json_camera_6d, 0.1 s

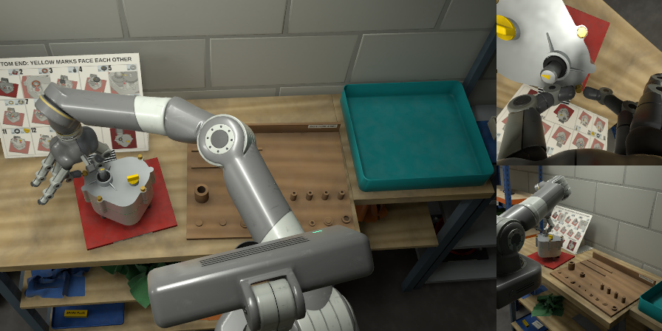R -426 18 1487, -5 54 84, -84 43 -33, 13, tips 0 -19 158, 30 122 159, 0 17 160, -30 118 163. Base. Camera 1441, 4 -54 -84
{"arm": {"position": [-0.426, 0.018, 1.487], "rotation": [0.540, 0.720, -0.436, -0.840, 0.431, -0.329], "gripper": 0.013, "thumb": [0.000, -0.019, 0.158], "index": [0.030, 0.122, 0.159], "middle": [0.000, 0.017, 0.160], "ring": [-0.030, 0.118, 0.163]}, "base": [0.000, 0.000, 0.000]}

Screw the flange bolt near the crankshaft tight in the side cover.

{"arm": {"position": [-0.426, 0.018, 1.489], "rotation": [0.830, 0.485, -0.274, -0.556, 0.686, -0.470], "gripper": 0.013, "thumb": [0.000, -0.019, 0.157], "index": [0.030, 0.125, 0.156], "middle": [0.000, 0.018, 0.161], "ring": [-0.030, 0.121, 0.159]}, "base": [0.000, 0.000, 0.000]}
